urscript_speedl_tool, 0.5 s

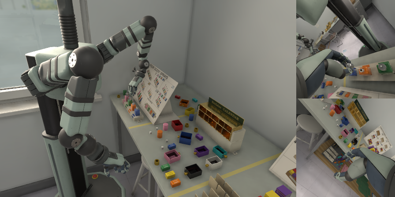R -111 608 548, -1 100 0, 93 1 38, 48, tips 13 9 105, 20 69 105, 6 70 105, -8 33 55. L -84 561 1155, 0 100 0, 57 0 82, 12, tips 13 -27 104, 20 -52 105, 5 -51 104, -8 -36 47. Base. Camera 708, 1 46 89, 100 -2 0

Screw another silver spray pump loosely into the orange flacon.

speedl(in_tool([0.000, 0.000, 0.000, 0.00, 0.00, 0.00]), a=5) # right
rq_move(102) # right
set_thumb([0.000, 0.000, 0.000]) # right
set_index([0.000, 0.000, 0.000]) # right
set_middle([0.000, 0.000, 0.000]) # right
set_ring([0.000, 0.000, 0.000]) # right
speedl(in_tool([0.002, 0.005, 0.032, 0.01, -0.13, 0.00]), a=5) # left
rq_move(254) # left
set_thumb([0.000, 0.000, 0.000]) # left
set_index([0.000, 0.000, 0.000]) # left
set_middle([0.000, 0.000, 0.000]) # left
set_ring([0.000, 0.000, 0.000]) # left
set_base([0.000, 0.000, 0.000])
